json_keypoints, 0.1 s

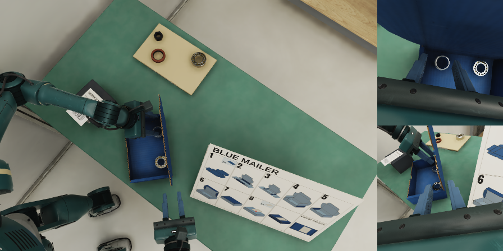R 462 50 161, 16 89 -42, 99 -17 0, 30. L 468 295 78, 51 -13 -85, -24 -97 1, 50. Base. Camera 512 52 1058, 7 21 -98, 95 -30 0
{"right": {"points": [443.3, -57.1, 211.4, 437.2, 54.6, 161.3, 486.9, 46.0, 161.3]}, "left": {"points": [407.4, 311.0, 179.9, 459.7, 261.4, 77.8, 476.4, 329.4, 77.4]}, "base": [0.0, 0.0, 0.000]}

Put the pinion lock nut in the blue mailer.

{"right": {"points": [443.6, -56.9, 211.3, 437.5, 54.8, 161.1, 487.3, 46.1, 161.1]}, "left": {"points": [414.9, 351.2, 188.3, 473.7, 308.2, 86.8, 482.0, 377.7, 86.3]}, "base": [-0.1, 0.1, 0.000]}
